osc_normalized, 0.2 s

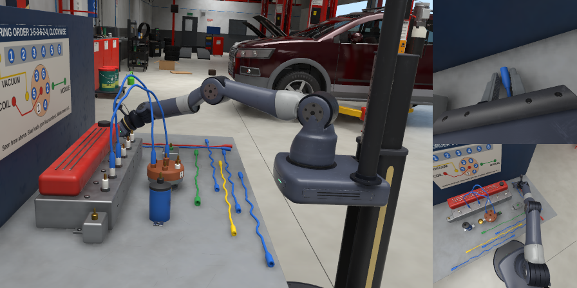R 822 -351 836, 82 0 -58, 0 -100 0, 23. Base. Camera 456 1227 1293, -6 -96 -27, -100 5 6

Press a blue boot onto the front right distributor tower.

[0.000, 0.000, 0.000, 0.000, 0.000, 0.000, 0.57, 0.000, 0.000, 0.000]
